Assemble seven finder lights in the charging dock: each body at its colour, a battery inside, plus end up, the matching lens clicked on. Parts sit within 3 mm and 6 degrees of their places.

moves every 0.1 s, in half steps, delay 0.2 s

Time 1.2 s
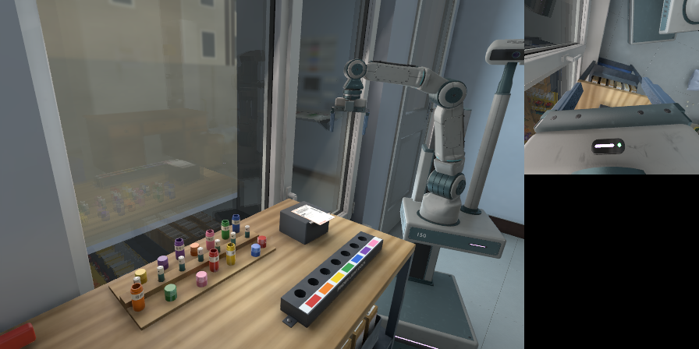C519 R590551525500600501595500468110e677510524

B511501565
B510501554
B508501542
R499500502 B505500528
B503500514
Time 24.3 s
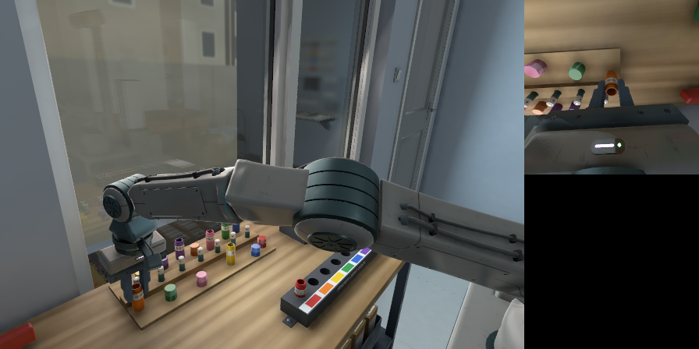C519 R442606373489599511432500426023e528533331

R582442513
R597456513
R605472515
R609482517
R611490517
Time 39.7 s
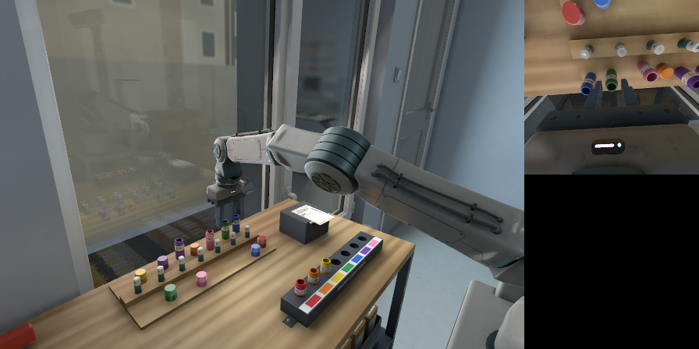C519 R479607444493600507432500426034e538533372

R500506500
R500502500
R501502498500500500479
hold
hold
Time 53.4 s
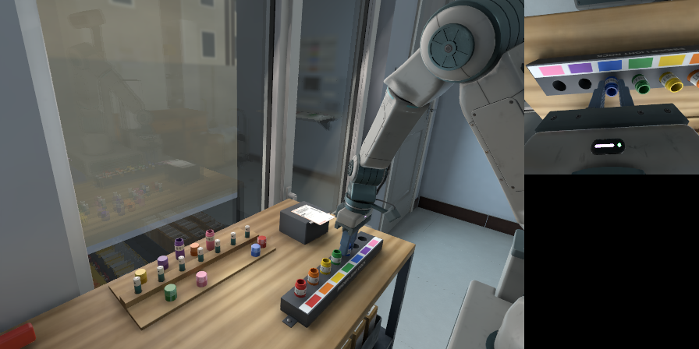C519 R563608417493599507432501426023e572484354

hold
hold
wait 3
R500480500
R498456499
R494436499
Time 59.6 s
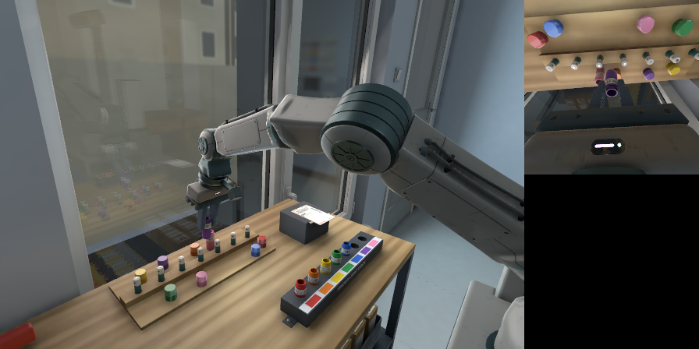C519 R476593419482597517432500427023e541510345

R613498507e550442492
R613500507e551446499
R613500507e552448502
R615500508e553452504
R615498508e554454507
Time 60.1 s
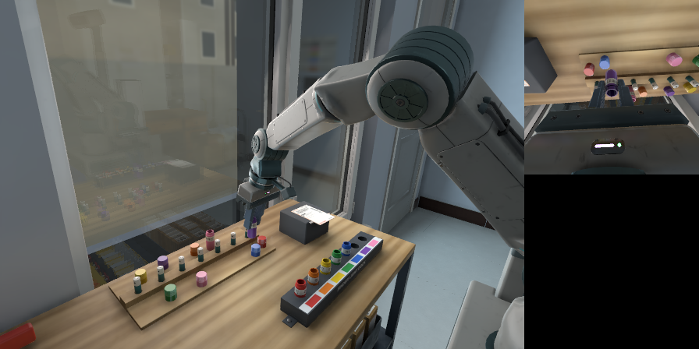C519 R509593421483597517432500427023e554495343

R613500507
R613500507
R613500507
R615500508
R615500508
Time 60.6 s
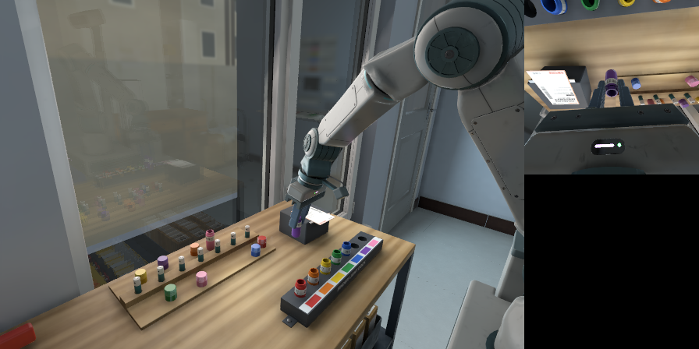C519 R538592424483597517432500427023e569484346

R613500507
R611502507
R602514507
R587526507
R553530504
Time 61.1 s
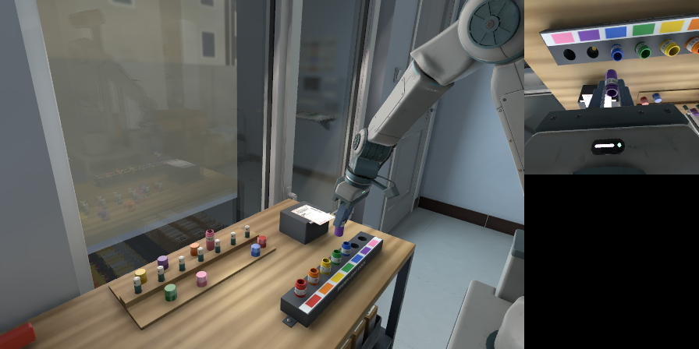C519 R566594426483597516432500427023e584478351

R523528502
R504518500
R500508500
hold
hold
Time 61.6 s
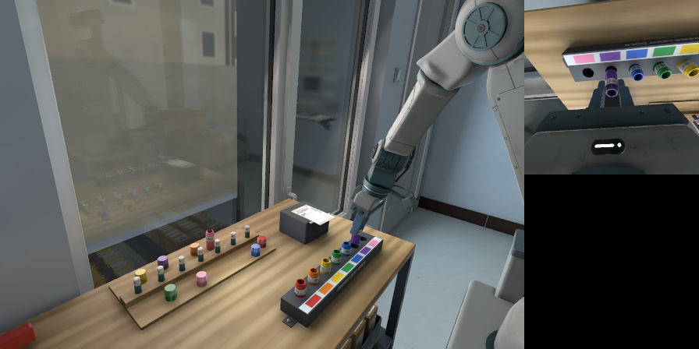C519 R571599427483597516432500427023e585479356

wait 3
R500504500
R500510500
R500518500
R500522500
R500524500
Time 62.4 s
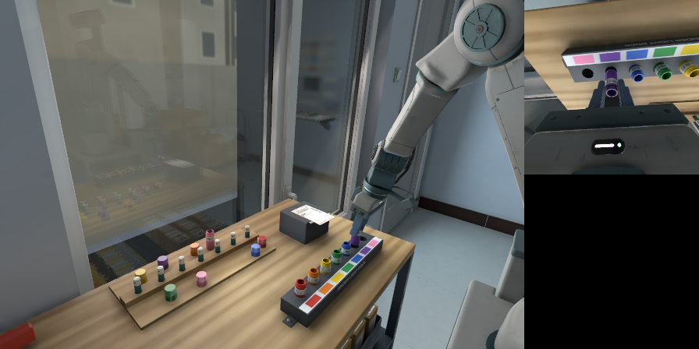C519 R571601426483597516432500427023e584479357

R500524500
R501522498
R500518500
R500512500
R500508500
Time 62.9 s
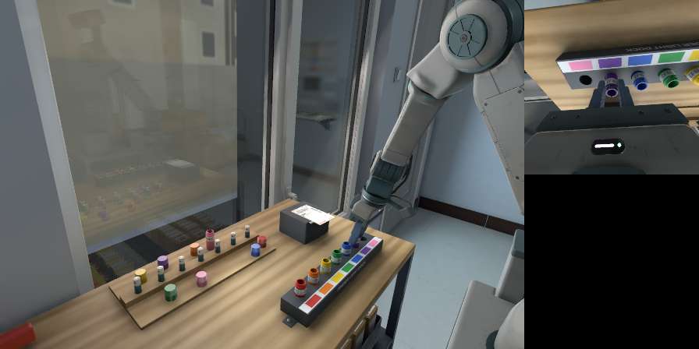C519 R571607426483597516432500427023e582481361

hold
hold
hold
R500500500500500500511
hold
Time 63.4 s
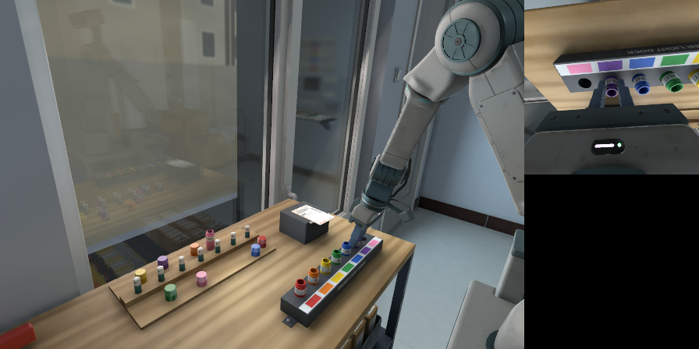C519 R571608426483597516432500427024e582482362

hold
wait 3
R500482500
R500460500
R496438498
R487432499e513480451
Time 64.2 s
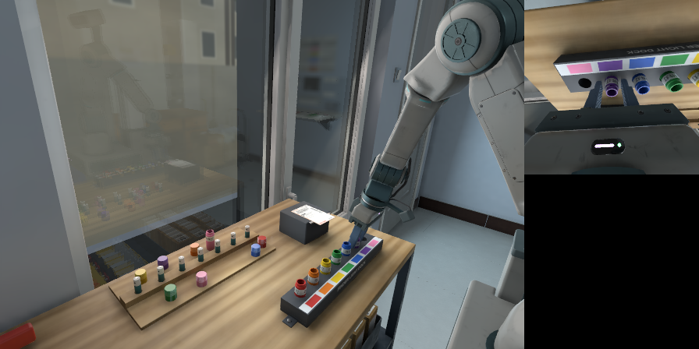C519 R571604427483597516432500427034e583480359

R455444502e492492459
R421466504498500499500
R401486505
R393496504497500497500
R391500503495500496500
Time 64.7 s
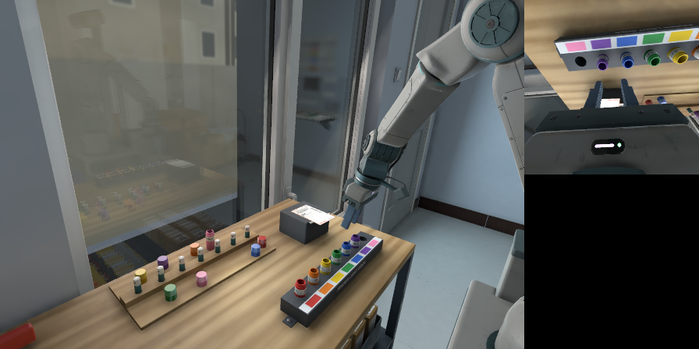C519 R557593427483597516432500427034e579479350

R388500504495498496500
R390500505495498496500
R391500503495500496500
R391500503495500496500
R391500503495500496500
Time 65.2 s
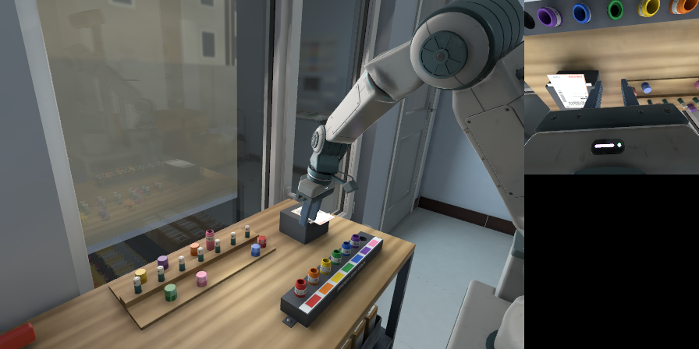C519 R532592427488599512432500426034e562490349

R391500503494500495500
R391502503494500495500e440566512
R391502503495500496500
R391500503497500497500
R390500505497500497500
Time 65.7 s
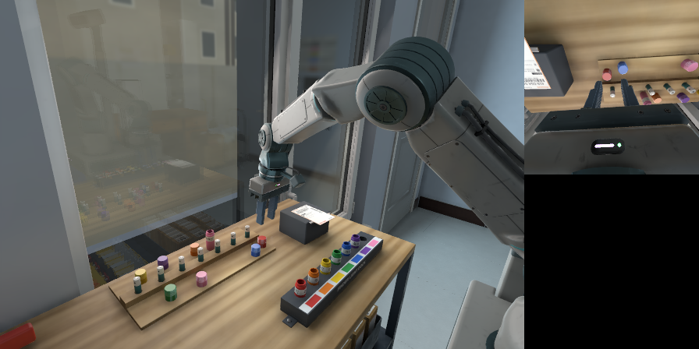C519 R503593428493600507432500427034e546505352

R392502506497500497500
R399512505
R412522504
R446528504499500502500
R475526502
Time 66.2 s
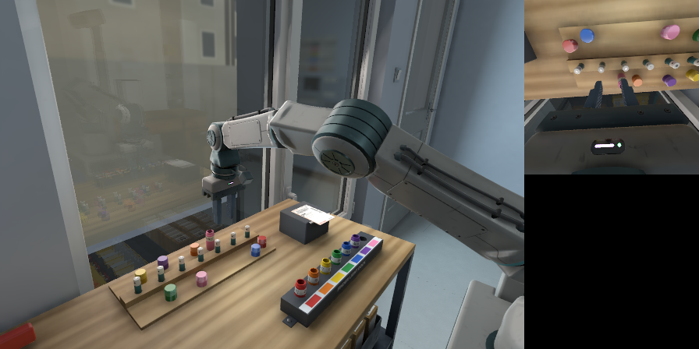C519 R474595428497600505432501427034e537527363

R493514501
R497506501
hold
hold
hold
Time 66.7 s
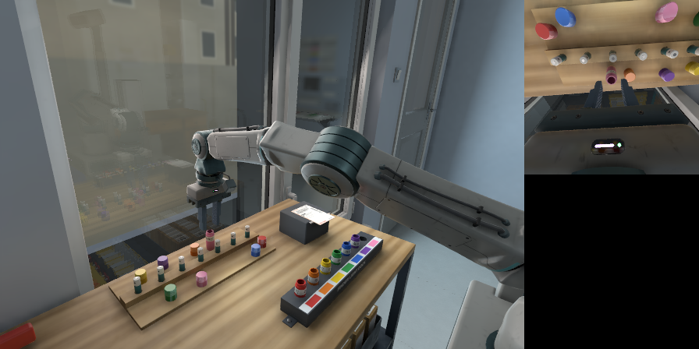C519 R470599429496600504432500427034e536531365

R500510500
R500522500
R500534500
R500536500
R500530500
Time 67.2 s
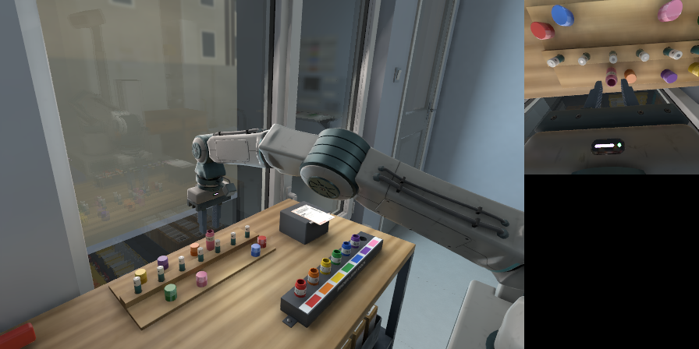C519 R470604429496600504432500427034e535533365

R501522498
R501512498
R500506500
hold
R502502501500500500479
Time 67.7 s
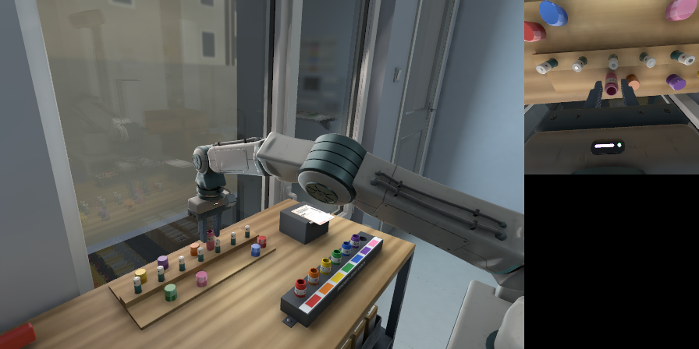C519 R470608429496600504432500427034e535534365

hold
hold
hold
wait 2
R500478500
R504456500
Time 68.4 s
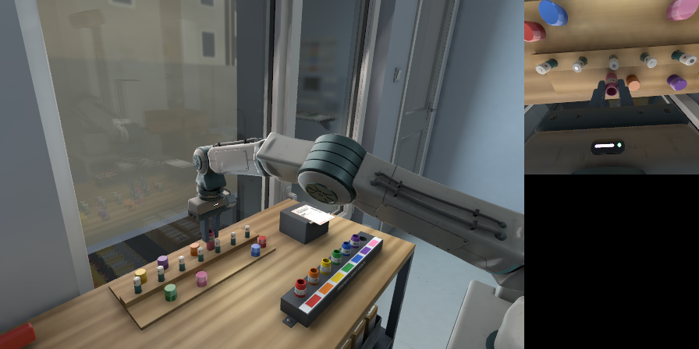C519 R471609429496600504432500427023e535534365

R524434500
R549428503
R578434502e525418463
R599452503
R610468504
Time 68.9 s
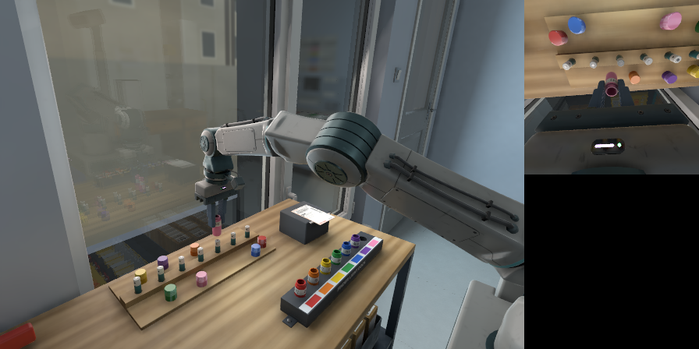C519 R482593429495600504432500427023e539521361

R614480506
R616490506
R614496506
R616496506
R616498506
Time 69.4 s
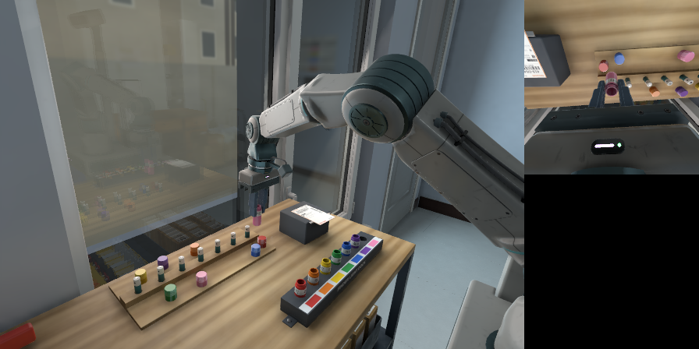C519 R509589431495600504432500427023e550502354

R616500506
R614500506e542464499
R616498506e543468502
R616498506e546468505
R616500506e546470510
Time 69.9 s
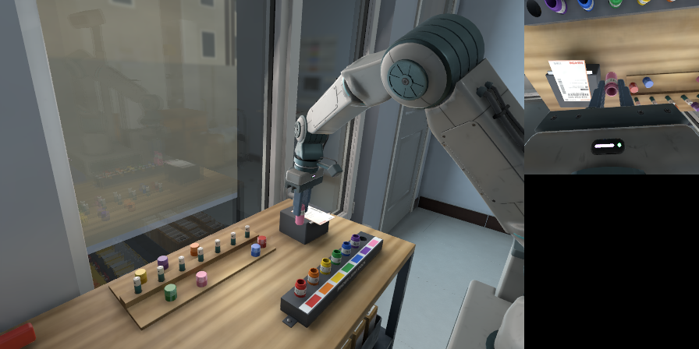C519 R539589433496600504432500427023e562491354

R614502506
R612508505
R611514507
R600530506
R584544503
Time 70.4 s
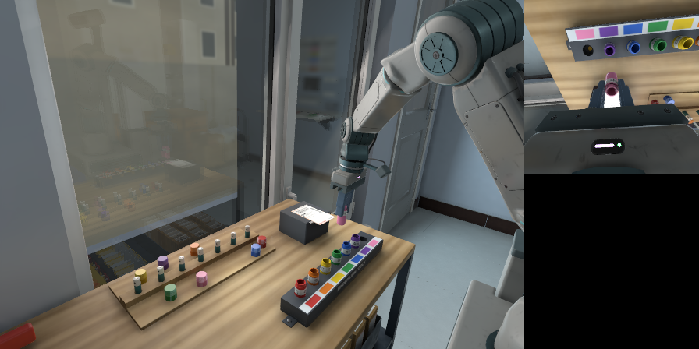C519 R569590435496600504432500427023e574484358

R549544503
R520534500
R504518500
R500508500
hold
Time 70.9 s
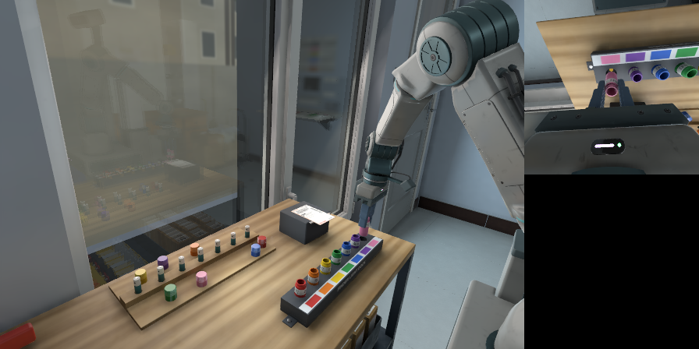C519 R580599436496600504432500427023e576486364

hold
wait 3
R500504500
R500510500
R500518500
R500522500
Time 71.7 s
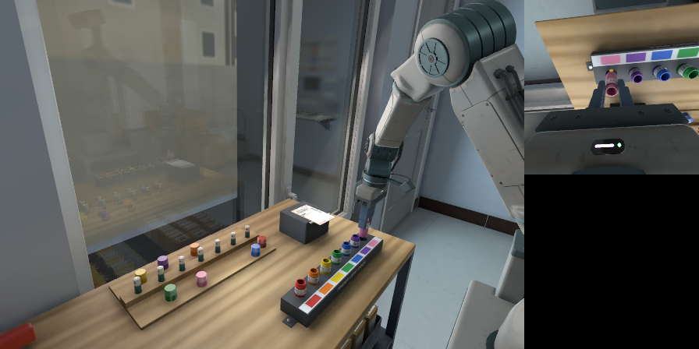C519 R580600436496600504432500427023e576486365

R500524500
R500522500
R500520500
R500518500
R500514500
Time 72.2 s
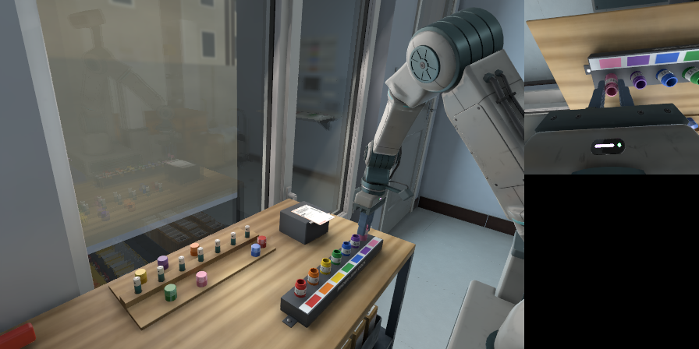C519 R580606436496600504432500427023e575488368

R500508500
hold
hold
R500500500
hold
R500500500500500500511
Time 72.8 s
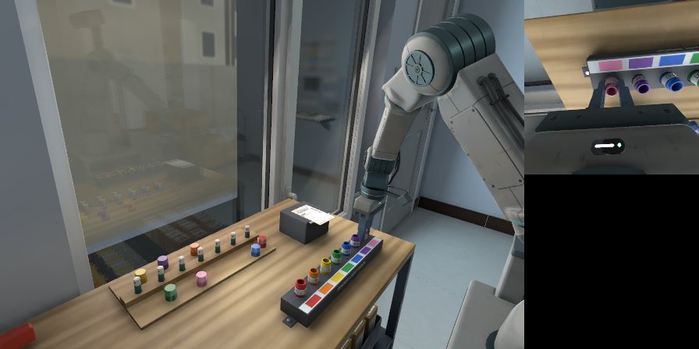C519 R580608436496600504432500427023e574489369

hold
hold
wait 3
R500480500
R500456500
R499432497
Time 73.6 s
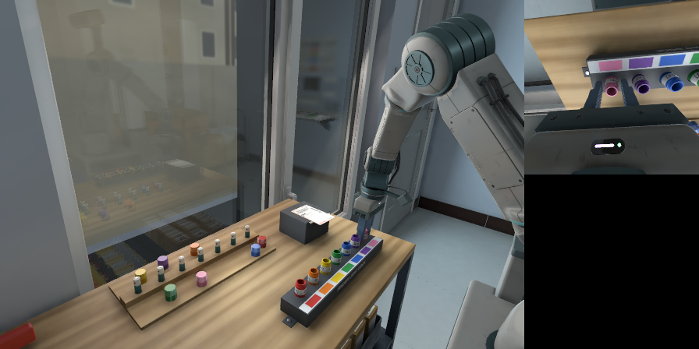C519 R580607436496600504432500427034e574489369

R491422496e514472454
R463434485e503478449
R431458473e492488450
R406480464500500500500e481496454
R397494462502500501500e473502457
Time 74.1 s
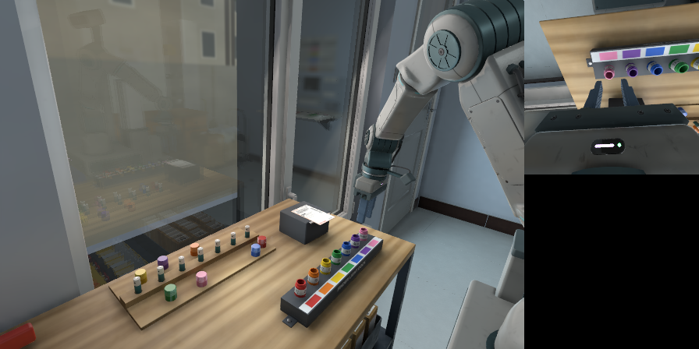C519 R573591433496600505432500427034e577483357

R393500460501500503500e470504460
R391500459503500503490
R391500459503500503500
R391500459503498503500
R391500459502498505500
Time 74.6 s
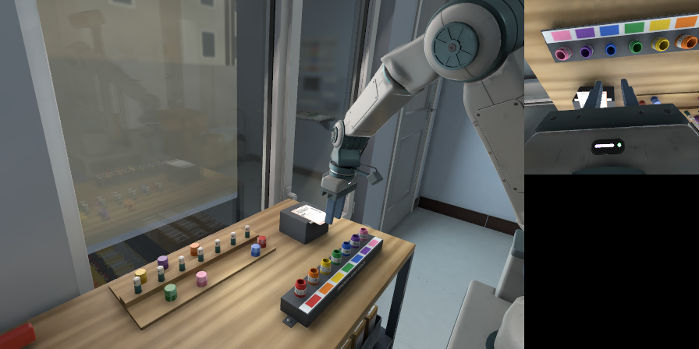C519 R546590422494600507432501427024e569484347

R391500459504500506500
R391500459504500506500
R391500459505500504500
R393500460505500504500e460528467
R393500460504500506500e458530466
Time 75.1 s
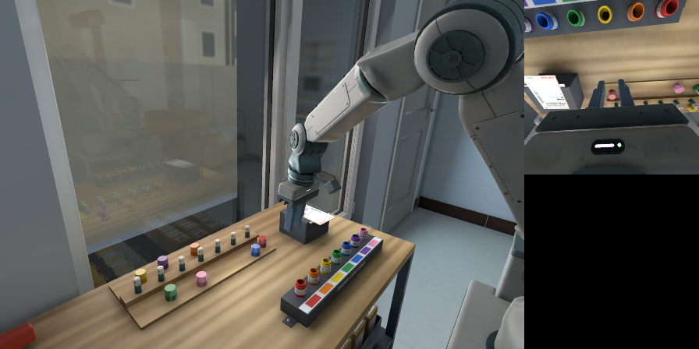C519 R517590412490599510432501427024e561489339

R391500459504500506500
R392500462506500507500
R391500459
R391498459505500504500
R390500461505500504500
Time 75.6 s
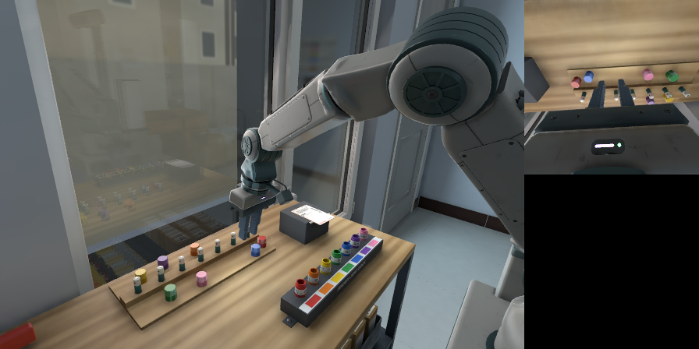C519 R489590401486598514432501427024e550498331

R393500460504500506500
R393498460
R393500460503498503500
R392508462503498503500
R395516461503500503500
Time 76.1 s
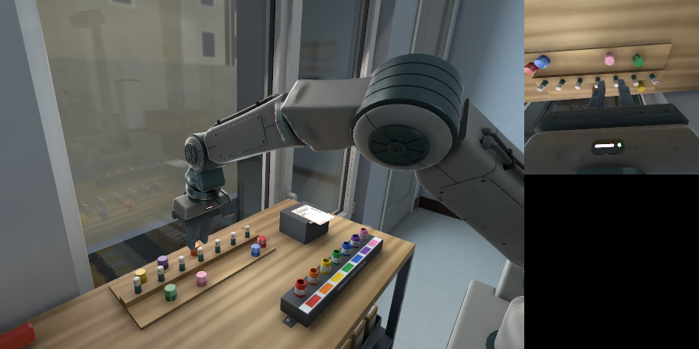C519 R464590391483597516432501427024e539511328

R404528465
R419540470
R450540484
R477532492
R495518498
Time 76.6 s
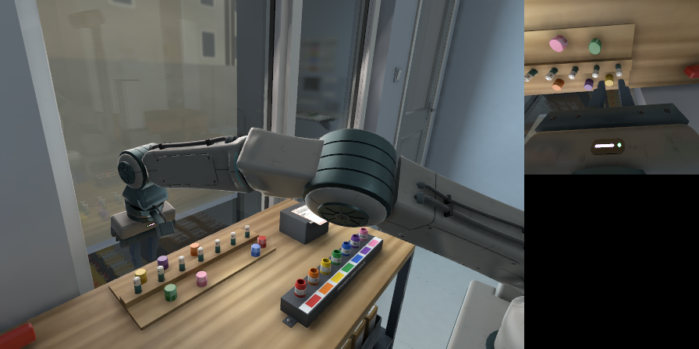C519 R439598381482597518432501427024e529531333

hold
hold
hold
R500500500
hold
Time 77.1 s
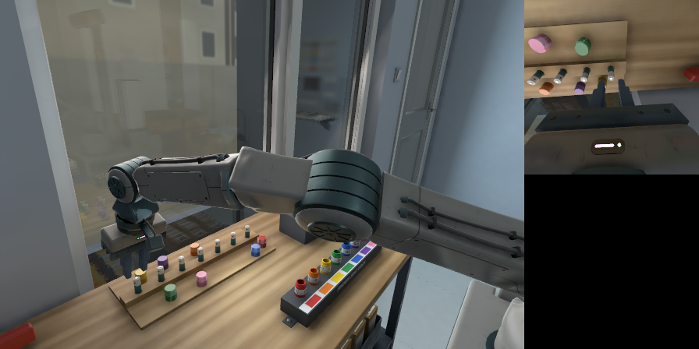C519 R438600381482597518432501426024e529533334

R500502500
R502510501
R502520501e497510492
R500524500
R500524500
R501516503
hold
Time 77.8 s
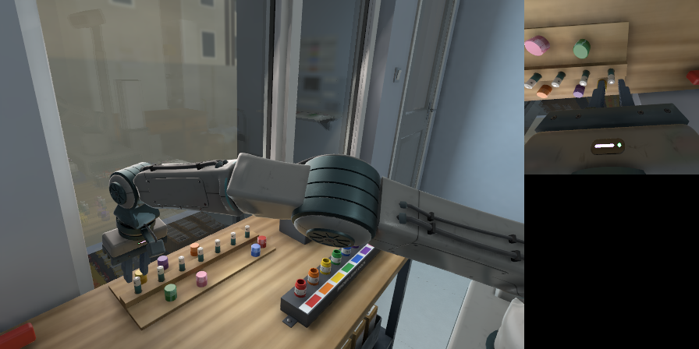C519 R438605381482597518432501426024e528535333

R500500500
R500500500500500500484
hold
hold
hold
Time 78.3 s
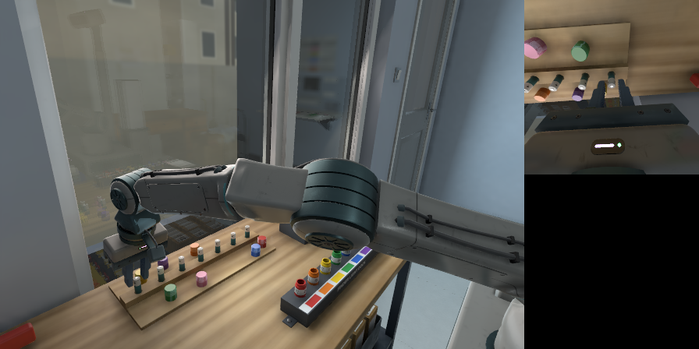C519 R438606381482597518432501427013e528535333

R500500500500500500495
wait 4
R500482500
R503462499
R516436499
R534424498
R559426496
R583440496
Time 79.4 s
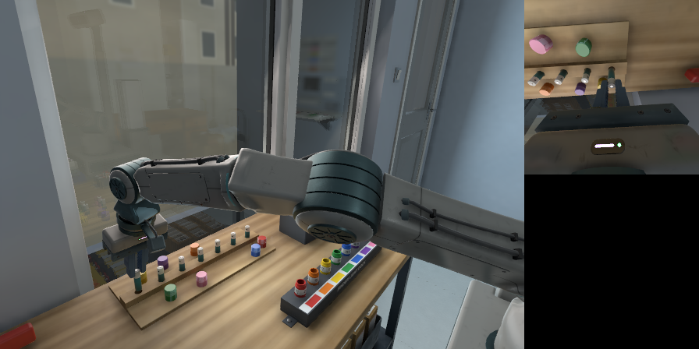C519 R442595381481597518432500426013e531527331

R599458495
R604468494e562416451
R605478495
R605484495501500498500
R607490496
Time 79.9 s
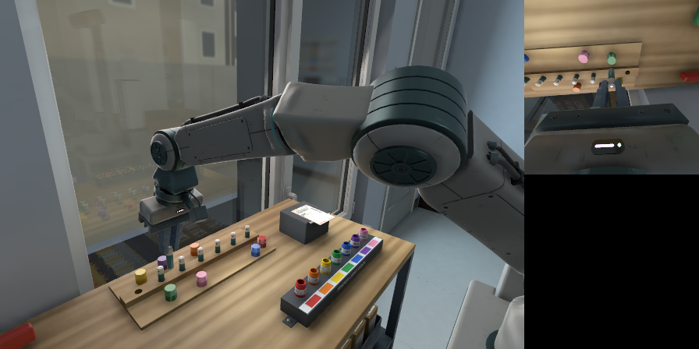C519 R463584380481597518432500426013e546504319

R608496494
R608498494501500498500
R609498497
R609500497
R607500496501502498500e573456494
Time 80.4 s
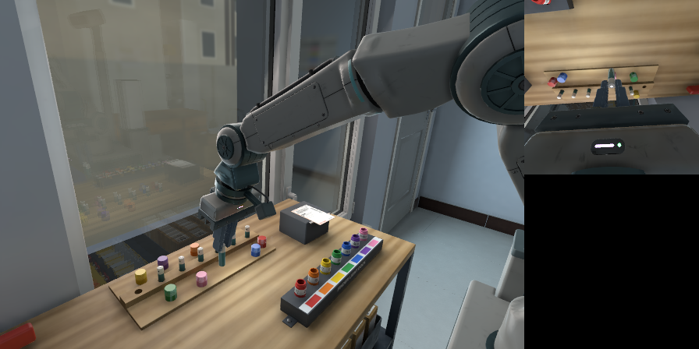C519 R494582379481596519433501426013e565487316

R605502495
R604504494
R596516497501500498500
R579526496
R546530497
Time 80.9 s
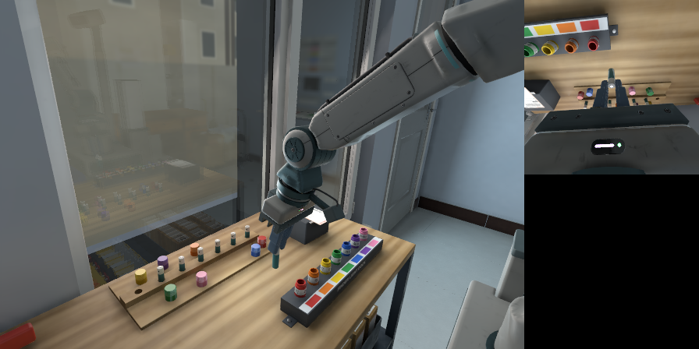C519 R521583379481596519432501427013e584476317

R518526499
R504516502
R500508500
hold
hold
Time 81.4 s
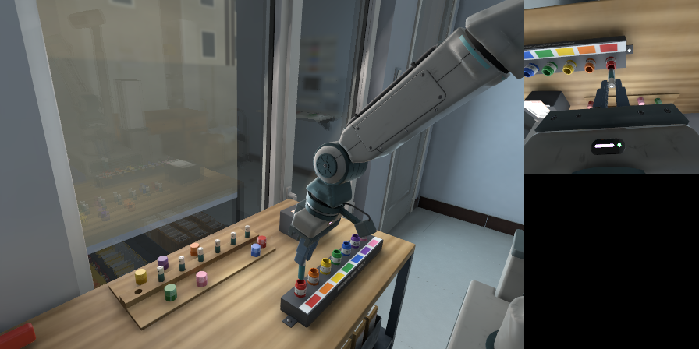C519 R527588378482596519432502427013e586476319

hold
hold
R500504500
R500510500
R502518501
R500524500
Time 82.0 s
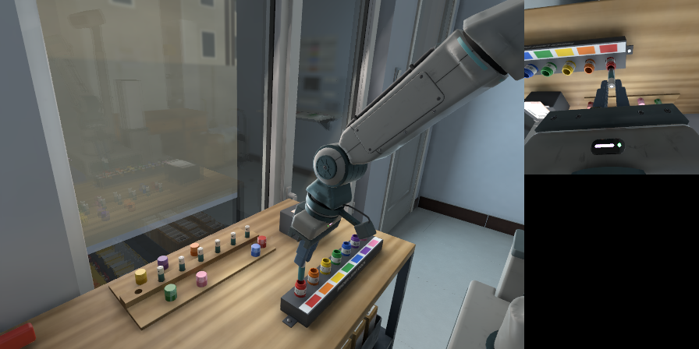C519 R527590378482596520432502427013e585476319

R500532500
R500536500
R500536500
R500530500
R500520500
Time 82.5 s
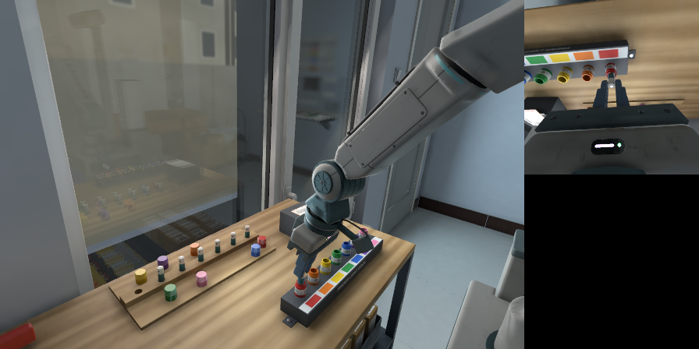C519 R527599378482596519432502427013e579478321

R500512500
hold
R500502500
hold
hold
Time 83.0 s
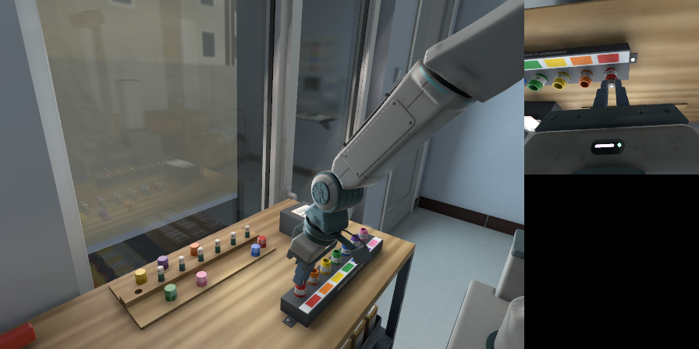C519 R527601378482596519432502427013e577479322

R500500500500500500511
hold
hold
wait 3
R500480500
R493464501
